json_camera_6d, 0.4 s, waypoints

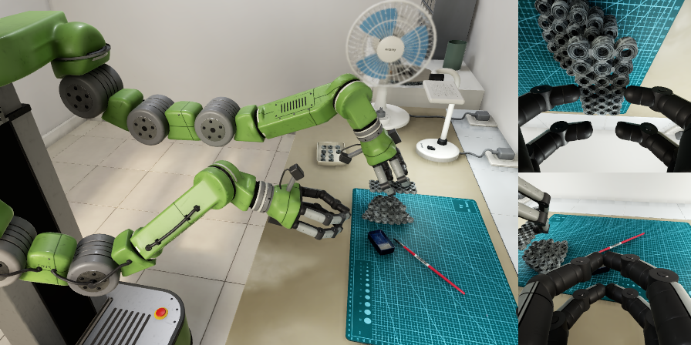R 161 93 742, 95 28 14, -4 55 -84, 0, tips 18 -8 146, 18 5 146, -18 7 146, -18 -6 146. L 332 25 874, 57 74 36, 19 -54 82, 38, tips 18 24 132, 18 -29 131, -18 -18 127, -18 18 128. Camera 589, -5 -84 -55
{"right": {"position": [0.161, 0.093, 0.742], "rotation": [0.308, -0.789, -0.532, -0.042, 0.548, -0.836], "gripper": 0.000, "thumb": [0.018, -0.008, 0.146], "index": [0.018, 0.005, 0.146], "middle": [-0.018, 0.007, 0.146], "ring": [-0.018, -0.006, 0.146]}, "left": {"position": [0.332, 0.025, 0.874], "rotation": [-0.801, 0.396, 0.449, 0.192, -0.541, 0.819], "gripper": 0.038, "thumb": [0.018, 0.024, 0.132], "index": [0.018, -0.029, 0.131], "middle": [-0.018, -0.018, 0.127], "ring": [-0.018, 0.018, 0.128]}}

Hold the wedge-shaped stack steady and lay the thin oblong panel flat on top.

{"right": {"position": [0.166, 0.094, 0.750], "rotation": [0.300, -0.793, -0.530, -0.028, 0.548, -0.836], "gripper": 0.000, "thumb": [0.018, -0.005, 0.145], "index": [0.018, 0.002, 0.144], "middle": [-0.018, 0.004, 0.144], "ring": [-0.018, -0.003, 0.144]}, "left": {"position": [0.337, 0.026, 0.872], "rotation": [-0.803, 0.409, 0.433, 0.161, -0.552, 0.818], "gripper": 0.023, "thumb": [0.018, 0.017, 0.128], "index": [0.018, -0.018, 0.128], "middle": [-0.018, -0.018, 0.127], "ring": [-0.018, 0.019, 0.128]}}
